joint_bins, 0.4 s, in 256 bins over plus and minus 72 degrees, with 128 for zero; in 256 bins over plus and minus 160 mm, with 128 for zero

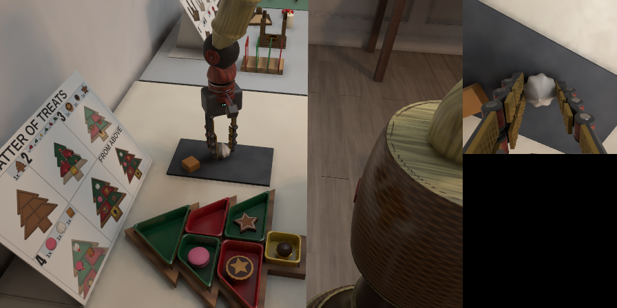R joints 5 34 29 96 0 21 41, 561 -44 822, -1 0 -100, -71 -70 1, 39. Torso joints 292. Camera 226 685 1481, 30 -70 -65, -92 -40 1

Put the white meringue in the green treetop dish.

115 120 126 132 128 134 135 70 128
